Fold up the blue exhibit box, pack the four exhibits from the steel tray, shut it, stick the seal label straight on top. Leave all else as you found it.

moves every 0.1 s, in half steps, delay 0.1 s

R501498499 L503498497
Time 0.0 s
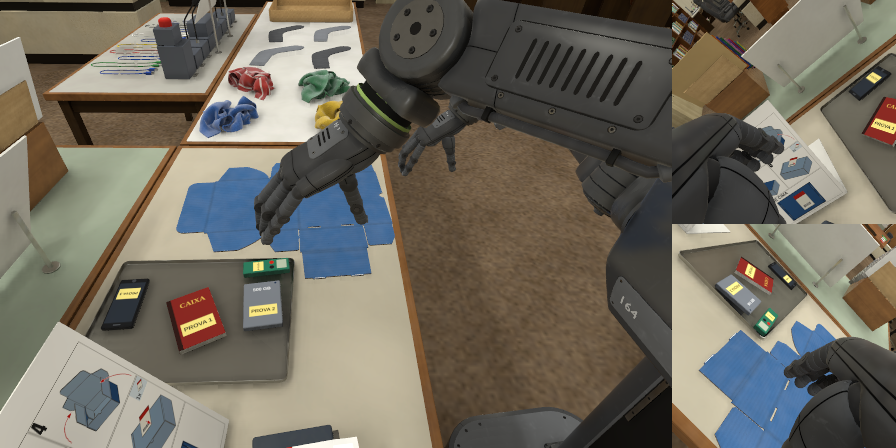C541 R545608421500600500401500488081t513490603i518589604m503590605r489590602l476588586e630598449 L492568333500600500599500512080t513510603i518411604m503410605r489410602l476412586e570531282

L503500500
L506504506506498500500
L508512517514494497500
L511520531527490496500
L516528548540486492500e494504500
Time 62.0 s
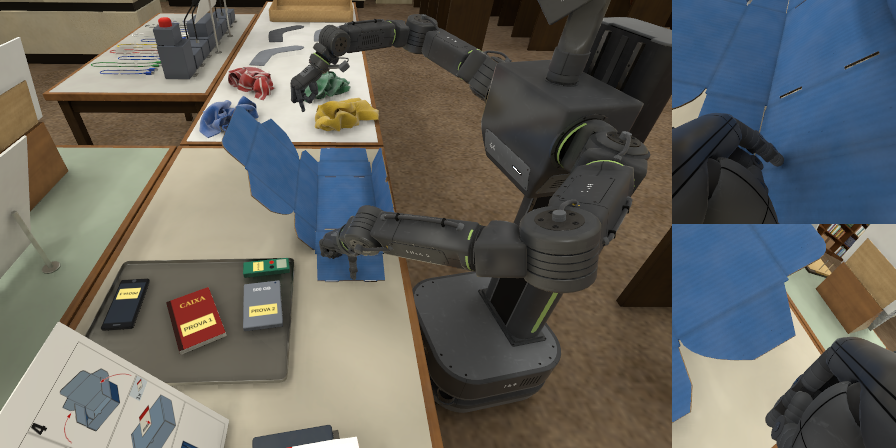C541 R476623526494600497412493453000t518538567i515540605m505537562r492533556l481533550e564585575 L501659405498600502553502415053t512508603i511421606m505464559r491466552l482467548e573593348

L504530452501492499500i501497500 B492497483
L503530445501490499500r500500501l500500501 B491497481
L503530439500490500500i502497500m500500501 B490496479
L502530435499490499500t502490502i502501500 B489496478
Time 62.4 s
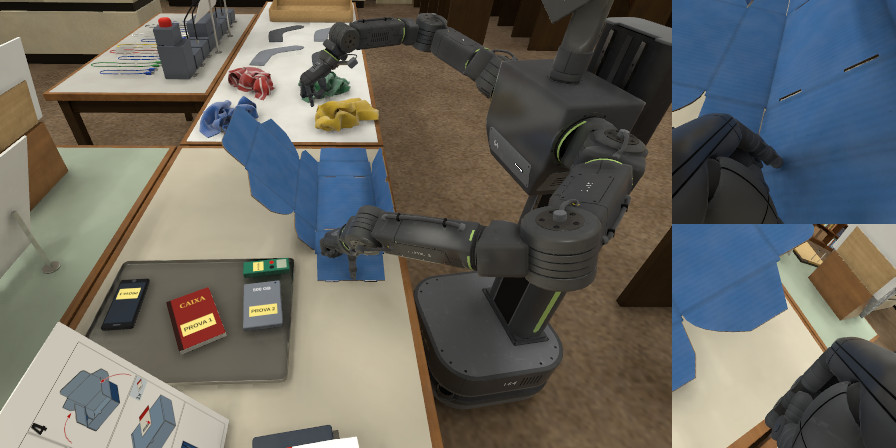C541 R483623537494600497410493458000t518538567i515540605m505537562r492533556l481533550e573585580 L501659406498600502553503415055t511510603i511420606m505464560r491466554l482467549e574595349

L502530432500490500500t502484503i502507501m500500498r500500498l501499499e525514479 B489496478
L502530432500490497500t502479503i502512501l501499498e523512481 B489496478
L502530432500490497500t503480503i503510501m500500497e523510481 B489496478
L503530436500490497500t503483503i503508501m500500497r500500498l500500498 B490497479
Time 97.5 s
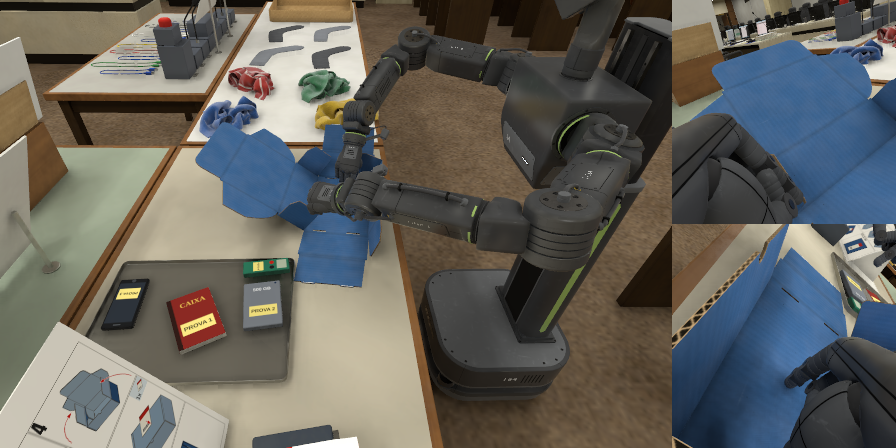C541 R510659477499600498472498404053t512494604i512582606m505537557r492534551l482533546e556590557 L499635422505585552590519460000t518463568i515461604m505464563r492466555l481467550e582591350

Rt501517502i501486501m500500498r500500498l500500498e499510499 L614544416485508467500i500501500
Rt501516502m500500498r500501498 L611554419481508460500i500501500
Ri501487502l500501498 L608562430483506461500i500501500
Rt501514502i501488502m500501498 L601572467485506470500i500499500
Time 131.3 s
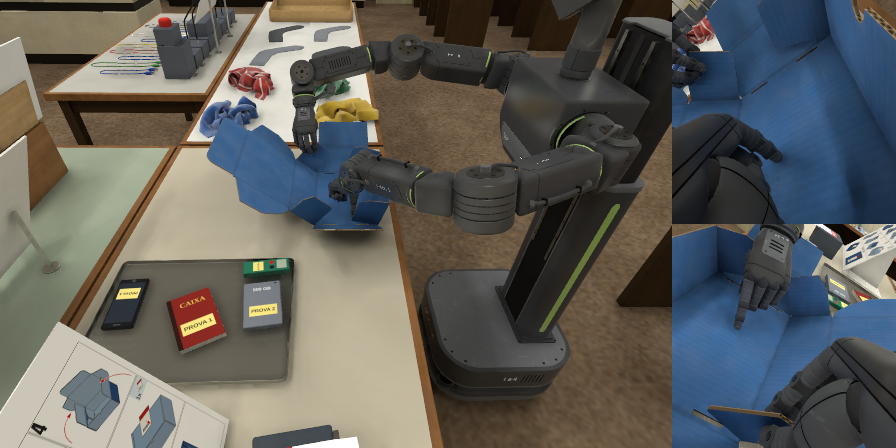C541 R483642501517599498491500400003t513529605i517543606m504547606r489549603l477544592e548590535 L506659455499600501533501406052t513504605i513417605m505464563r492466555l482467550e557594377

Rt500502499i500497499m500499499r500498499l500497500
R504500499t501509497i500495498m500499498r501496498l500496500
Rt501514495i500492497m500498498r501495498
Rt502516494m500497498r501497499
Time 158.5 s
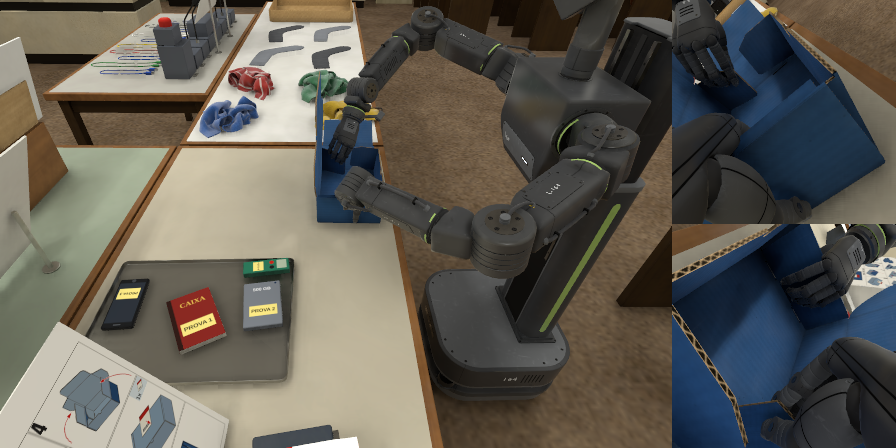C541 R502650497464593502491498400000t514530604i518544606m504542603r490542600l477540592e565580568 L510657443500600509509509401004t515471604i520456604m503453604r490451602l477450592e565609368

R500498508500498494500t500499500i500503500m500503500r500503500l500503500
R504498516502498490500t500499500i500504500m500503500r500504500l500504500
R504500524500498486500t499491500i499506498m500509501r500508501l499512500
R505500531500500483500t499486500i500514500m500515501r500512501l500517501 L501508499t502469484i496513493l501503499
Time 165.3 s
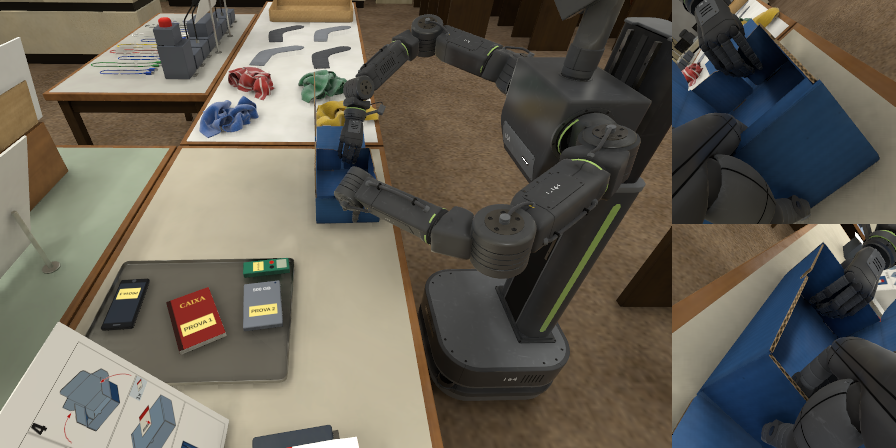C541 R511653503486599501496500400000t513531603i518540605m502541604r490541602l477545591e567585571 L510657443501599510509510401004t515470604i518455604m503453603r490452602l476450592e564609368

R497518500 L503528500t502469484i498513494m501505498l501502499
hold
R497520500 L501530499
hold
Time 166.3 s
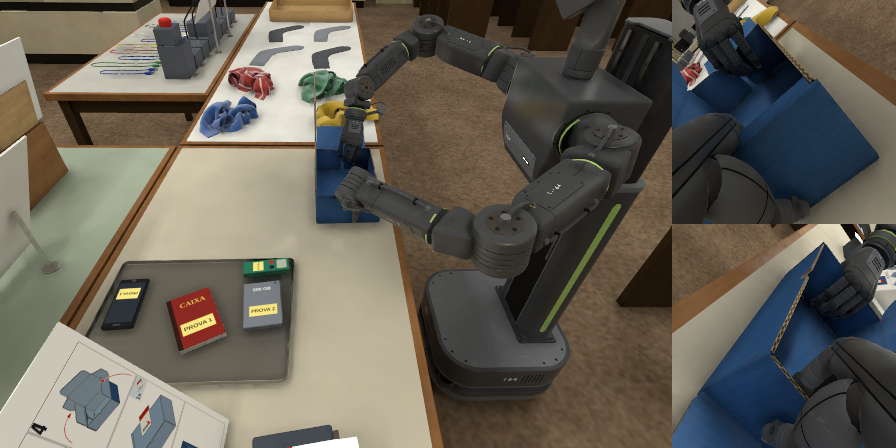C541 R511653503486599501496500400000t512531603i518540605m502541604r490541602l477545591e567586571 L510658443500600508509508401004t514470604i515455604m504453604r490452602l475451592e564609369

L501530501487500493500
R497520500 L501530501487500493500
L499530501487500493500
L499530501487498493500
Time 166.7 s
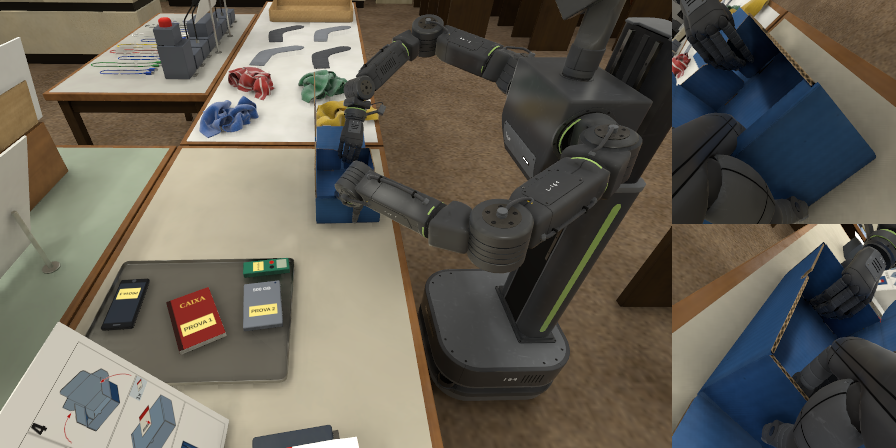C541 R511653503486599501496500400000t512531603i518540605m502541604r490541602l477545591e567586571 L510658443501600501509501400004t513470604i514454604m504453603r490452602l475451591e562607370

L500530500489498494500
hold
R497522500 L500530500
L500530500497500494500
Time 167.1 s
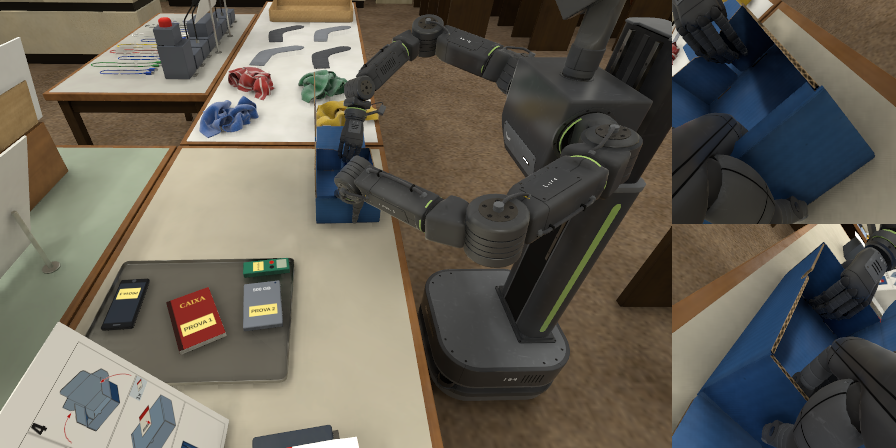C541 R511653503486599501496500400000t512531603i518540605m502541604r490541602l477545591e567586571 L510658443502600496510496401003t513470604i514454604m504453603r490452602l476452591e561606371

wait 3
Lt503473487i502511495m500504499
L500534500t503476489i502509496m500503499
Lt502477490i502508496m500502499r500502500
L500536500t502479491i502508497m500502499l501500500
Lt502480492i501507498
hold
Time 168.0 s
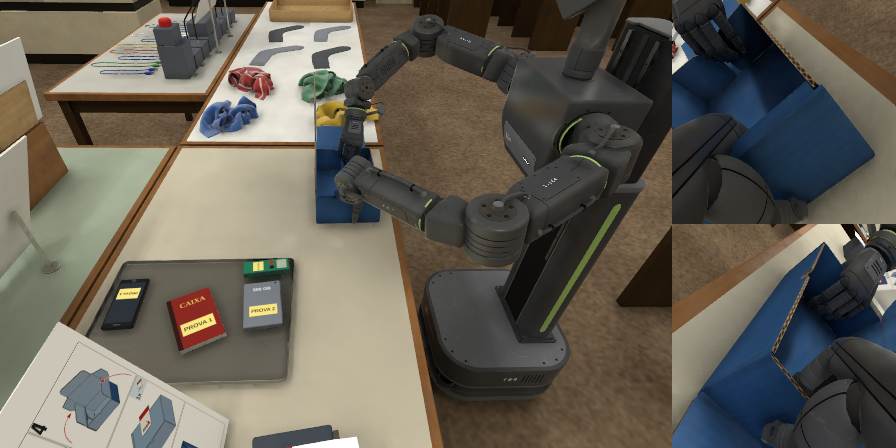C541 R511653503485599501496500400000t512531603i518540605m502541603r490541602l477545591e567586571 L510659443501600496510496401004t513470604i517454604m504452603r489452602l476451591e561606372

L501536499t502481493m500502500
Li500506497
hold
R497522500 Lt502482493
L501536499
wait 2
R497508500500500500500
R500512500
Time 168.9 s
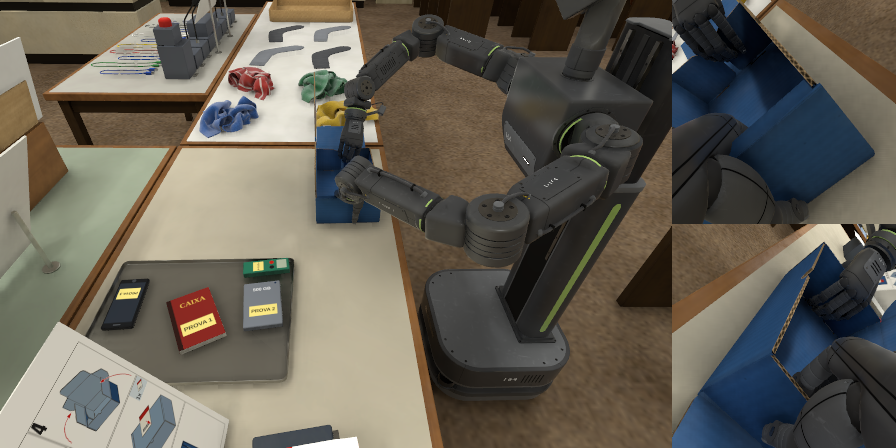C541 R511653503485599501496500400000t512531603i518540605m502541604r490541602l477545591e567586571 L510659443501600495510495401005t513470604i518454604m504452604r489452602l476451591e561606371

R500510500499500501500
R501506499500502503500 L501536499
R501500499500502503500
R503498497500500503500
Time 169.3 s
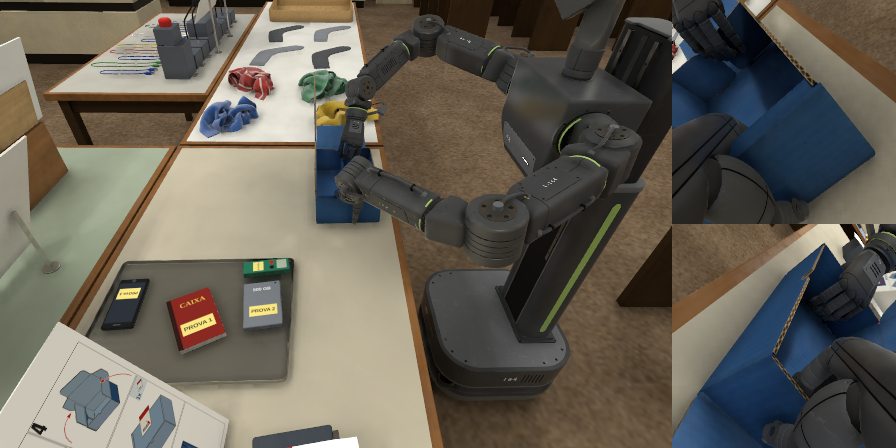C541 R511653503483599501495500400000t512531603i518540605m502541604r490542602l477545592e568585572 L510659443500600496510495401005t514471604i518454604m504452604r489452602l476451591e562606371

R501498499500500503500
R501498499
hold
hold
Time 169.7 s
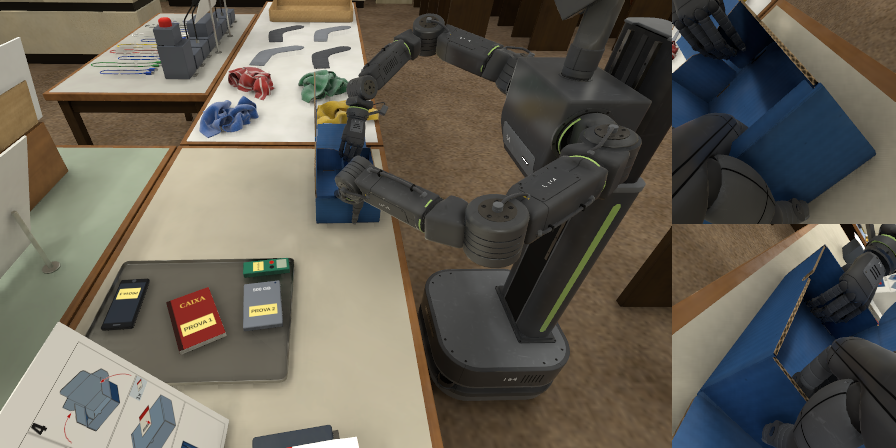C541 R512652503482598501496500400000t512531603i518540605m502542604r490542603l477545592e569585573 L510659443500600496510496401005t514471604i518454604m504453604r489452602l476451591e562606371

hold
Rt502515494i499492496m501497498r500498499
Rt500499500i500499500m500499500r500499500
R500500497499500499500i500501500m500501500r500501500l500501500
R500494497t500499500i500502500m500502500r500502500l500502500
R499458499t500499500i500503500m500503500r500503500l500503500
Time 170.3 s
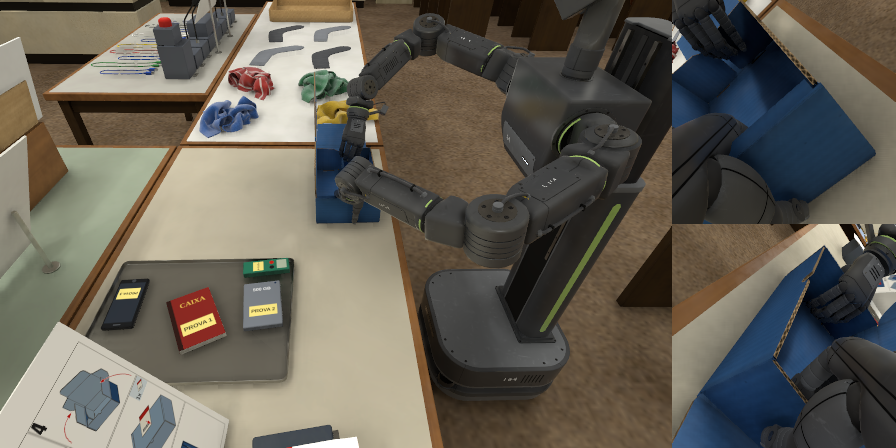C541 R512652502483598500496499400001t511528604i518541605m502542604r490543603l477545591e569585573 L510659443500600496510496401005t514471604i518454604m504453604r489452602l476451591e562606371

R497418503t501499499i500502499m499503500r500504500l500504500e513466505
R491390520496502496500t501492500i500512499m499511500r501508499l500510500e524462513
R485386542490502490500i500516500m500511501r500513500e529472519
R474406577481504483500t500495501i500515500m500508501r500509500l500507500e532500528
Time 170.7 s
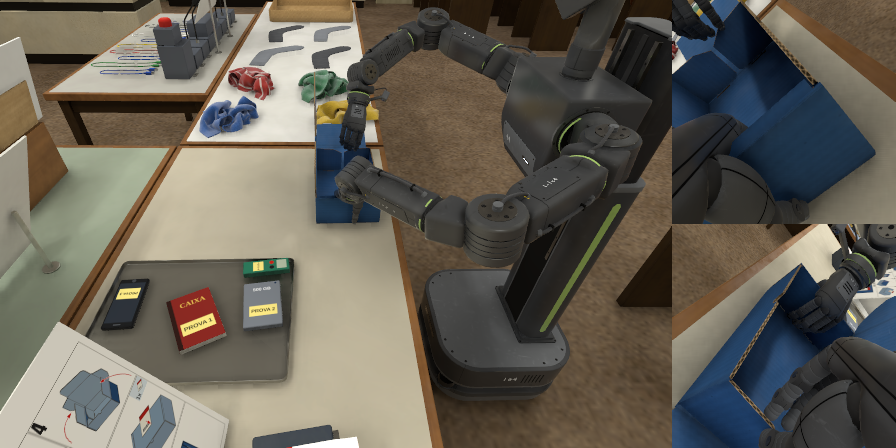C541 R511637505484599499495498400016t512522604i518550604m501552604r490551602l477554592e572580575 L510659443500600496510496401005t514471604i518454604m504453604r489452602l476451591e561606371

R468430608472504480500t500501501i500507501m502504501l500504500e528522529
R463456632465506478500i500501500r500501500e525536529
R463478643462506481500i500498500e519542523
R463500646464506488500e510546516
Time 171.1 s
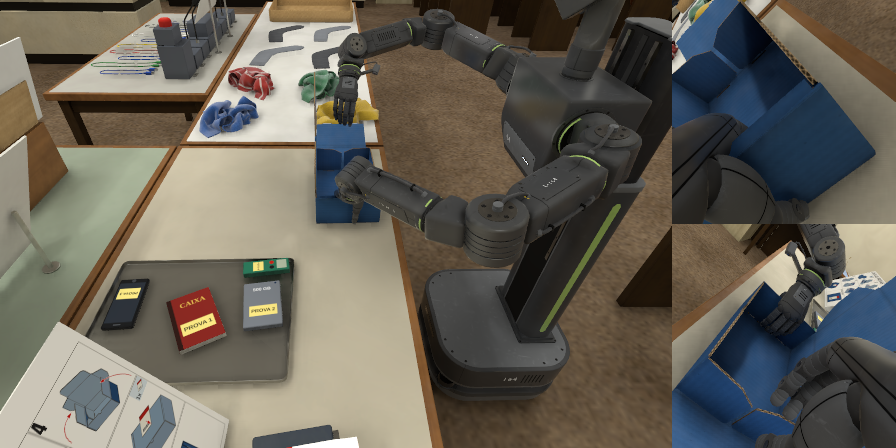C541 R507627523495598482491482402021t512523605i518557605m503555605r490556602l477558592e576584579 L510659443500600495510495401005t514471604i518454604m504453604r489452602l476451591e562606371

R466522643465506495500e503548509
R470548628466506499500e496556501
R476570606469506502500e487572495 Le497514508
R484592568474504502500e485580490
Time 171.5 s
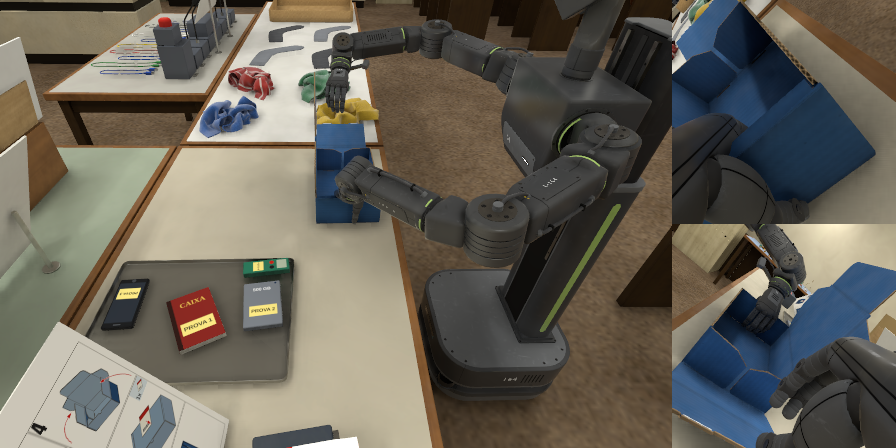C541 R502632543496593463488463408020t512523605i518556605m503556605r490556603l477558592e576593580 L510659443500600495510495401005t514471604i518454604m504453604r489452602l476451591e562606371

R491602534480502502500e488580487
R497582511e495560491
hold
hold
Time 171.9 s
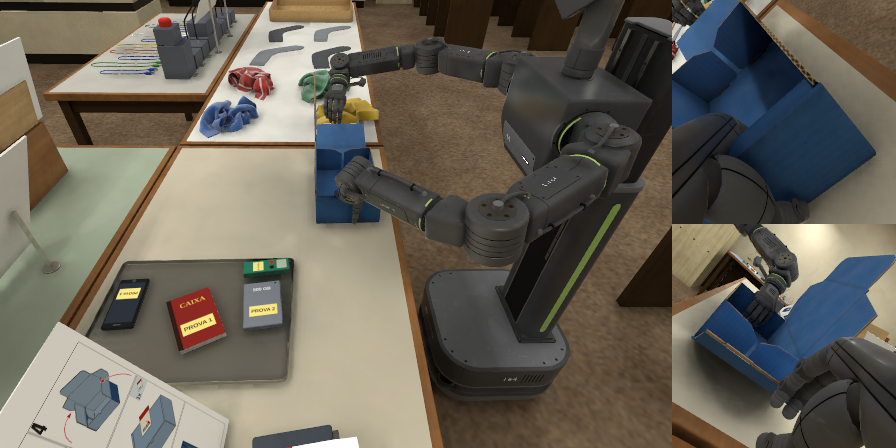C541 R501645548495589455488454412020t512523605i518556605m503556605r490556603l477558592e574603579 L510659443500600496510496401005t514471604i518454604m504453604r489452602l476451591e562606371

hold
hold
R496504498
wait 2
R498508480500500500500t500495500i500505500m500505500r500506500l499505500
R497512462t500489500i500511500m500511500r500511500l500509500
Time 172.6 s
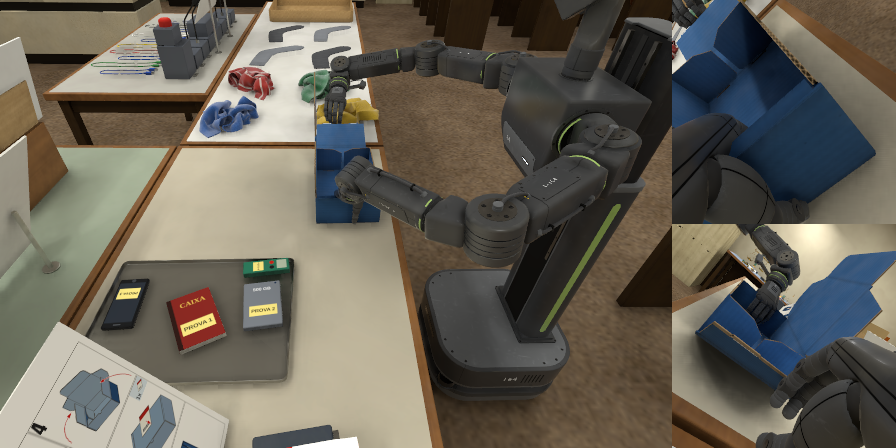C541 R501645547495589455488455412020t512523605i518556605m503556605r490556603l477558592e574604579 L510659443500600496510496401005t514471604i518454604m504453604r489452602l476451591e562606371

R498502449503500500500t500486500i500514500m500513500r500511500l500514500e508510506
R498486449504500502500t500489500m500511500r500510500e511500509
R501468452506500500500m500507500
R504458452506500500500m500503500
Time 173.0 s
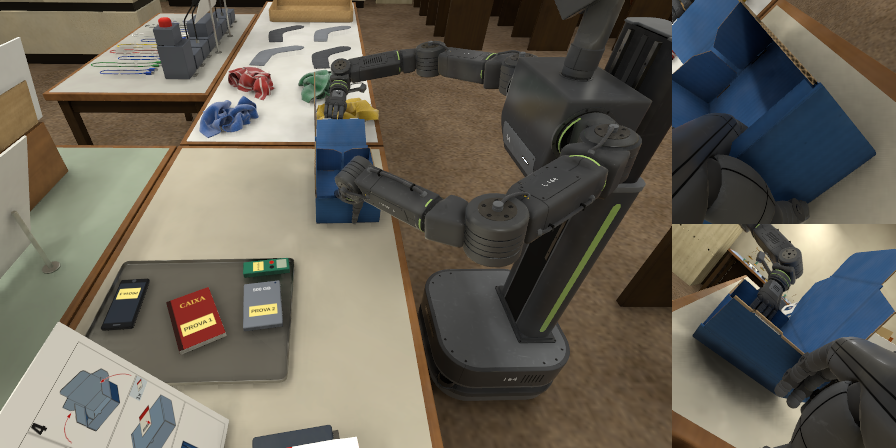C541 R501645540494590456488456411047t512510605i518569605m503569605r490569603l477572592e576604580 L510659443500600496510496401005t514471604i518454604m504453604r489452602l476451591e562606371

R507454449504498499500
R506454445501496499500
R504458435500494500500
R503462428500494500500
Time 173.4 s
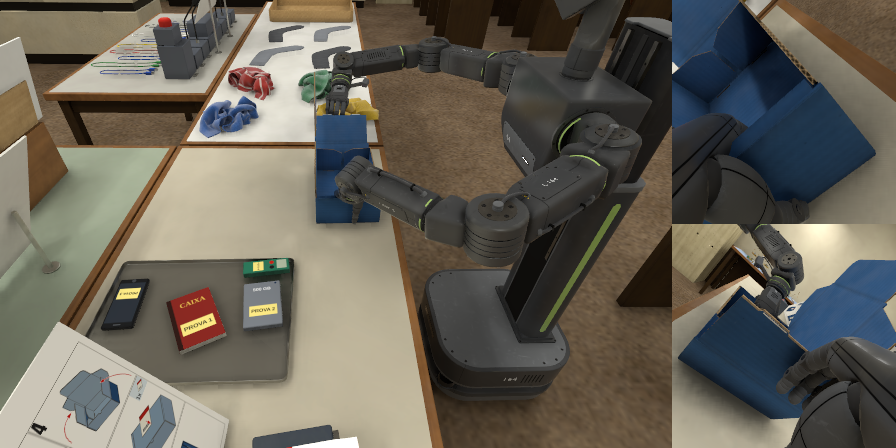C541 R503637532495591458489458410050t512508605i518570605m503571605r490571603l477573592e577601581 L510659443500600496510496401005t514471604i518454604m504453604r489452602l476451591e562606371

R506470422500494500500
R506478422499494499500
R505490424497494500500
R500498425494494500500
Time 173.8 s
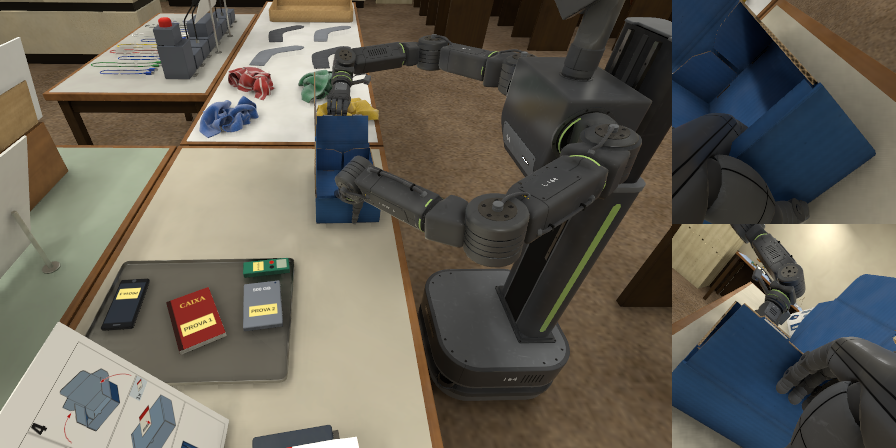C541 R504632520496591458492458410050t512508605i518570605m503570605r490571603l477573592e575600579 L510659443500600496510496401005t514471604i518454604m504453604r489452602l476451591e562606371

R500508428492494500500
R497516433489494500500e481534480
R497526442489496500500
R498534449489498500500
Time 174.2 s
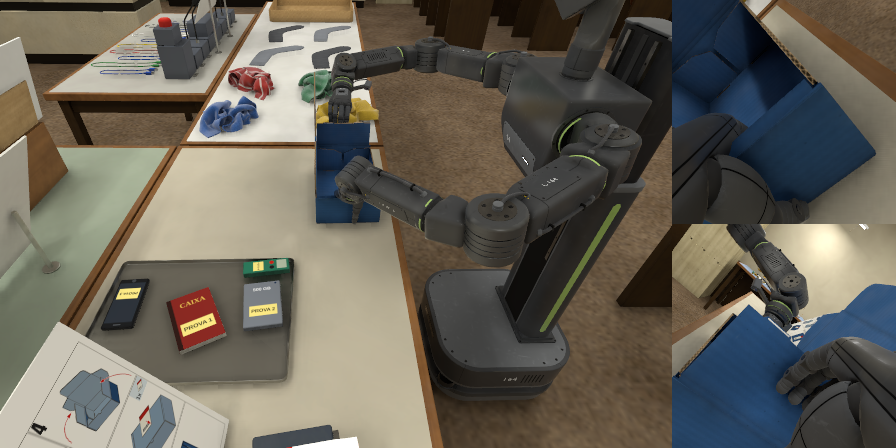C541 R505633509497589454495454411049t512508605i518569605m503570605r490571603l477573592e572604576 L510659443500600496510496401005t514471604i518454604m504453604r489452602l476451591e562606371

R498540458490498501500i500503501e495546486
R498542463493500501500
R498540474499500501500i500504501
R498536483506500500500i500504500
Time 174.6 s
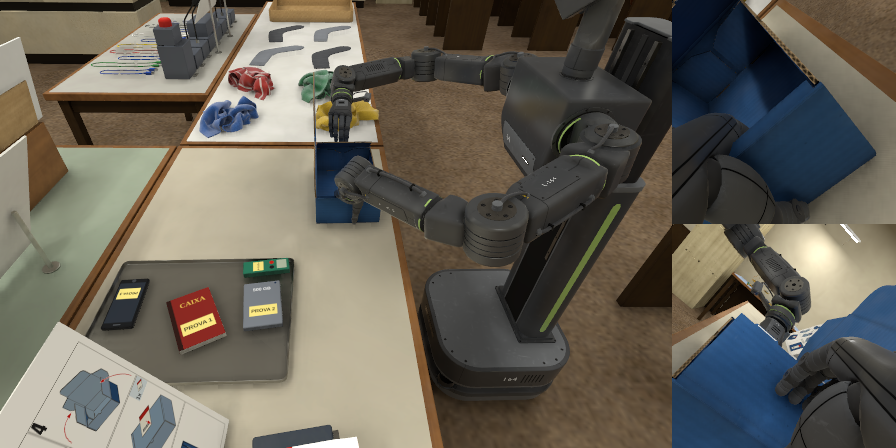C541 R505638502497586449496449414049t512508605i518569606m503571605r490571603l477573592e571610574 L510659443501600496510495401005t514471604i518455603m504453604r490452602l476451591e561606371

R497532489513500499500i500504500
R497530494517500498500i500501500
R497530497526500498500i500499500
R497528497534500498500
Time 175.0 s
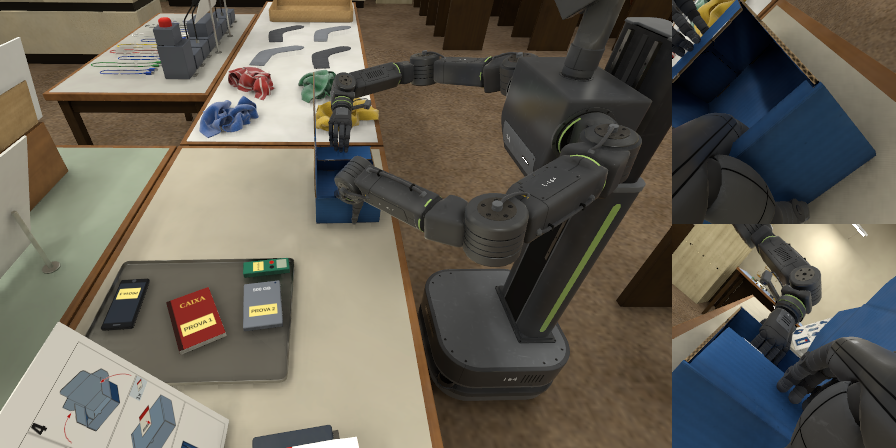C541 R505643501498589455496455411051t512508605i518572606m503571605r490571603l477573592e570610573 L510659443501600496510496401005t514471604i518455603m504453604r490452602l476451591e561606371

R497526497544500497500m500499500
R497526497548500495500
R496526498550500497500e476458481
R496526501547500497500i500499500e472458477
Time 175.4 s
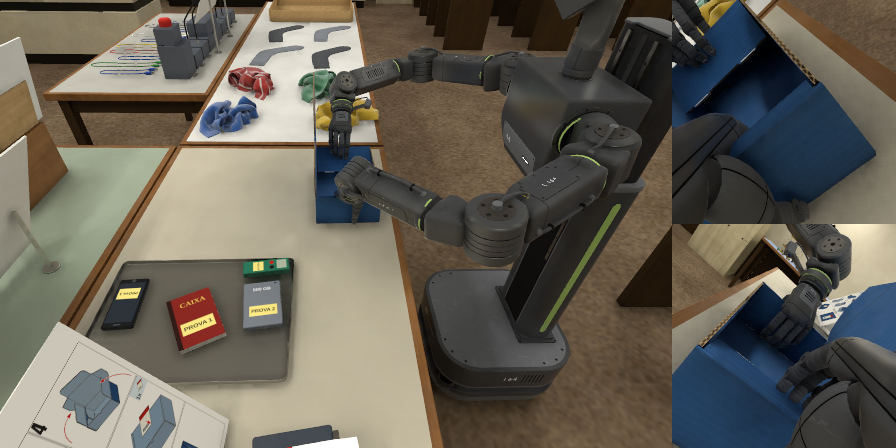C541 R505647501499597476495476403051t512508605i518572606m503572605r490571603l477573592e566605571 L510659443501600496510496401005t514471604i518455603m504453604r490452602l476451591e561606371

R496520501534500498500m500498501e481468483
R496512501521500499500m500497501r500500499e490484490
Ri500498499e496494496
Rm500497500
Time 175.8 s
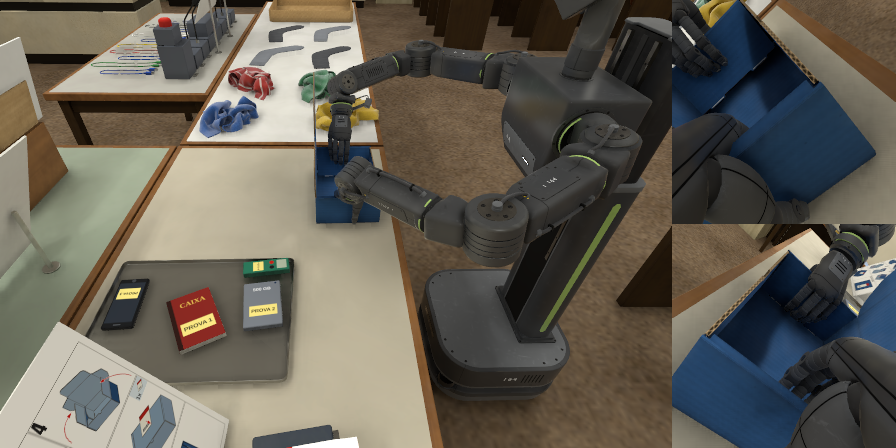C541 R505650502500600494495494400051t512508605i518571606m503571606r490571602l477573592e564601569 L510659443501600496510496401005t514471604i518455603m504453604r490452602l476451591e561606371

hold
hold
R501508501500500494500t500504500m500499500r500495501l500495500
R507514502500500492500
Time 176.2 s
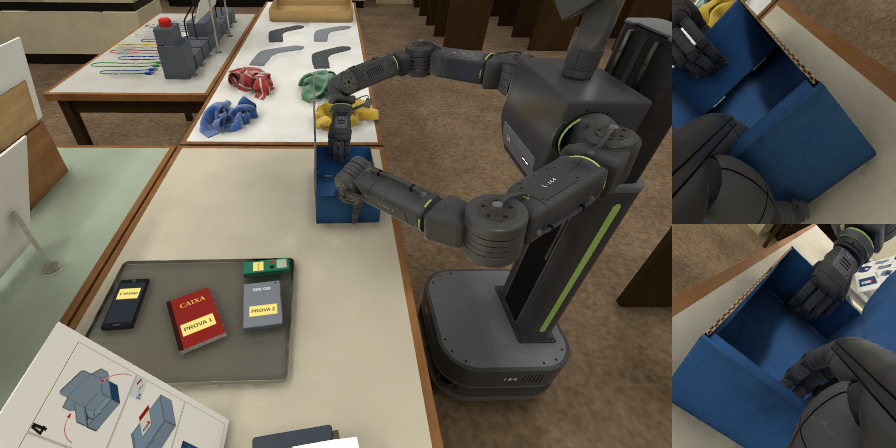C541 R505650502500600495495495400050t512508605i518570605m503571606r490571602l477573592e564601568 L510659443501600496510496401005t514471604i518455603m504453604r490452602l476451591e561606371

R507520502t500504500i500499501r500498500l499495500
R503522500t500504500r500501500l499495500
R500522500t500504500l500495500
R497522500t500504500l500499500
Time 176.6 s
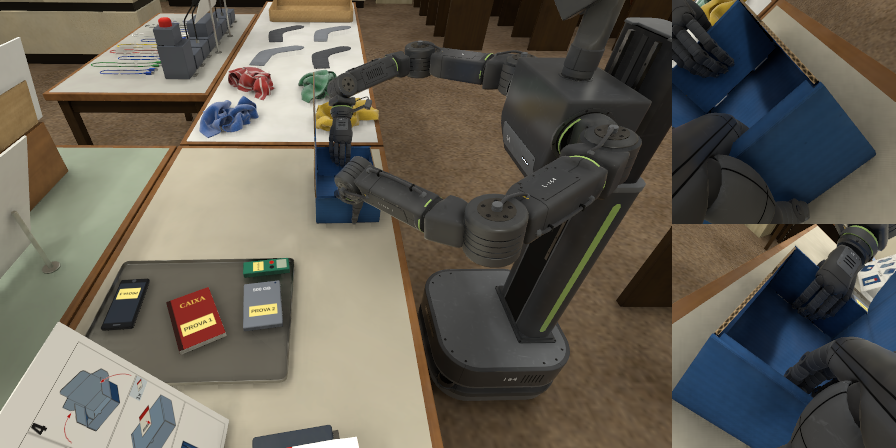C541 R506652502503600495495495400045t512513605i518570606m503571606r489570602l477566592e564602568 L510659443501600496510496401005t514471604i518455603m504453604r490452602l476451591e561606371

R497520500t500504500i500501500
R497520500t500504500i500501500
R497518500t500505500
R497518500t500504500l500499500
